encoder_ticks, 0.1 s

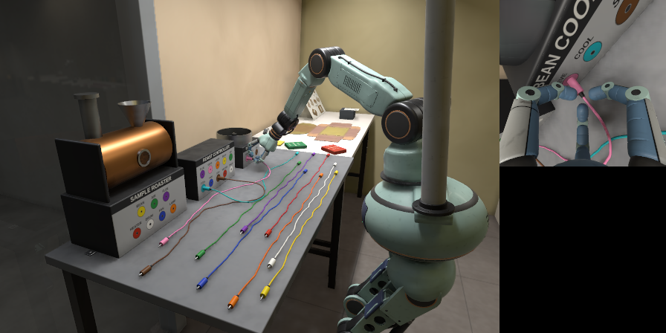R joints 35 55 82 80 30 68, 615 -313 41, 63 10 -77, -76 -12 -63, 20, tips 0 -18 133, 16 9 132, -16 9 132. Torso joints 287. Base. Camera 4 1033 534, 40 -85 -34, -91 -42 -1
2442,2670,2978,2955,2387,2821,20,0,-18,133,16,9,132,-16,9,132,287,0,0,2048

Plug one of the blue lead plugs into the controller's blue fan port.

2445,2661,2990,2958,2388,2815,20,0,-18,133,16,10,132,-15,9,133,287,0,0,2048
